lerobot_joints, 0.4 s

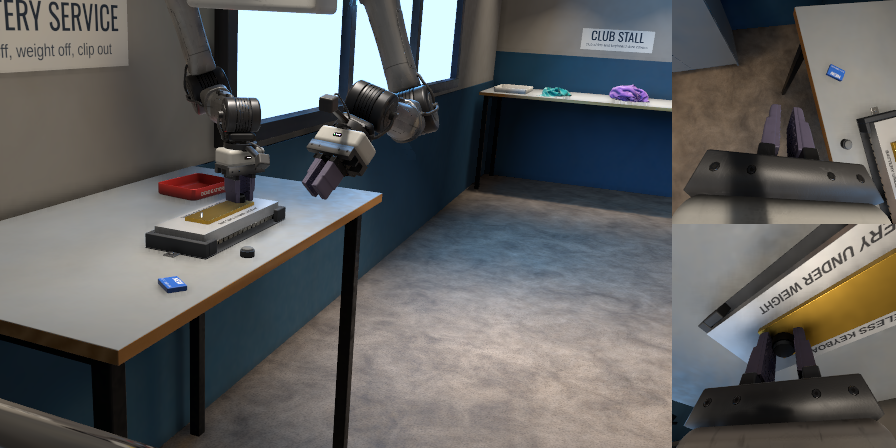R joints -21 -7 -40 105 -19 -93 155, 187 30 66, 0 0 -100, 88 -48 0, 25. L joints -2 21 2 106 39 -61 155, 493 302 179, 64 -31 -70, -44 -90 0, 12. Torso joints 609. Base. Camera 1587 646 442, -93 -26 -27, -29 96 5
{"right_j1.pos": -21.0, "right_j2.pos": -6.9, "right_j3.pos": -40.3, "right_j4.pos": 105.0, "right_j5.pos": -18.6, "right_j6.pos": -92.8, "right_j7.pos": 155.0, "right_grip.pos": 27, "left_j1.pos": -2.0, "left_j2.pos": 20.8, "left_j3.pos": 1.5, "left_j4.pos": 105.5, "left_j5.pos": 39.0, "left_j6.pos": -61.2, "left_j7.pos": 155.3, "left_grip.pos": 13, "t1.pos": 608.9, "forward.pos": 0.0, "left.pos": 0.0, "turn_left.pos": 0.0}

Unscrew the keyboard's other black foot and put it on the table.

{"right_j1.pos": -16.1, "right_j2.pos": -1.5, "right_j3.pos": -46.5, "right_j4.pos": 105.3, "right_j5.pos": -12.7, "right_j6.pos": -94.9, "right_j7.pos": 137.5, "right_grip.pos": 0, "left_j1.pos": -2.0, "left_j2.pos": 20.8, "left_j3.pos": 1.5, "left_j4.pos": 105.5, "left_j5.pos": 39.0, "left_j6.pos": -61.1, "left_j7.pos": 155.3, "left_grip.pos": 13, "t1.pos": 609.1, "forward.pos": -0.2, "left.pos": 0.0, "turn_left.pos": 0.0}
